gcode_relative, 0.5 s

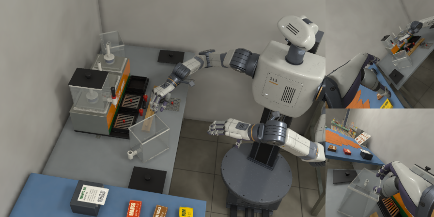R 409 -491 233, 53 1 -85, 81 -32 49, 30, tips 15 24 124, 24 69 125, 6 69 126, -10 41 65, -21 39 58. L 573 -88 458, 0 -36 -93, 0 93 -36, 96, tips 15 12 123, 21 -106 124, 4 -106 125, -13 -107 122, -28 -104 102. Base. Camera 1433 153 1527, -59 -35 -73, -52 85 1

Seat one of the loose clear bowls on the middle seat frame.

T1 G91 G1 X6.0 Y-11.7 Z-8.9 A-8.2 B-2.1 C17.4 S29.8
T1 M100 (ring) 0.3 -0.4 0.9
T1 M100 (little) -0.4 -0.5 0.9
